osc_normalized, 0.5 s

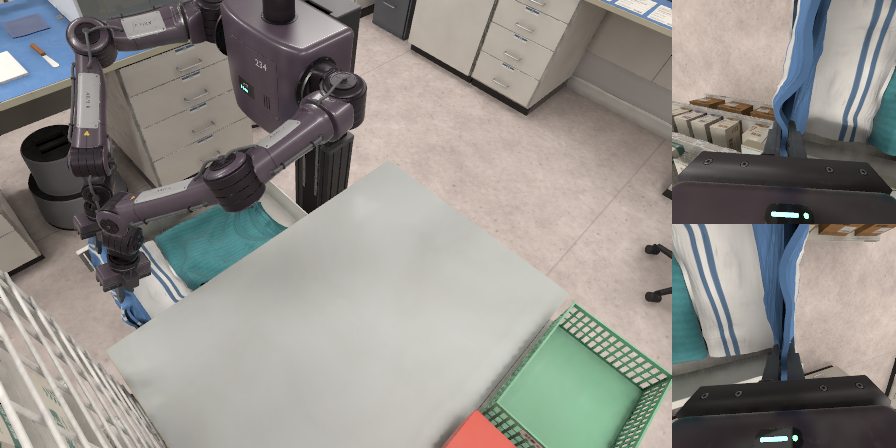R 594 -137 815, 31 -2 -95, 95 -5 31, 7. L 625 35 813, 30 -2 -95, -95 6 -30, 8. Base. Camera 667 729 1816, -47 -39 -79, -70 71 7

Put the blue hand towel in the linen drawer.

[-0.006, 0.002, -0.069, 0.000, 0.000, 0.000, 0.93, -0.012, 0.005, -0.072, 0.000, 0.000, 0.000, 0.91, 0.000, 0.000, 0.000]
